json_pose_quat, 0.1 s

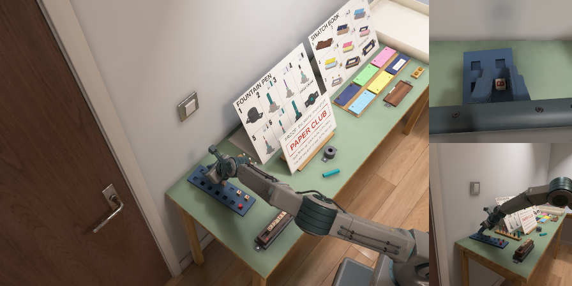R 851 -43 45, 67 -10 -73, -16 -99 -1, 23. Base. Camera 350 627 1389, 33 -48 -81, -88 -47 -7
{"arm": {"position": [0.851, -0.043, 0.045], "rotation": [0.026, 0.928, -0.075, 0.365], "gripper": 0.023}, "base": [0.000, 0.000, 0.000]}

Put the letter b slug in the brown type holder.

{"arm": {"position": [0.850, -0.043, 0.037], "rotation": [0.026, 0.927, -0.075, 0.367]}}
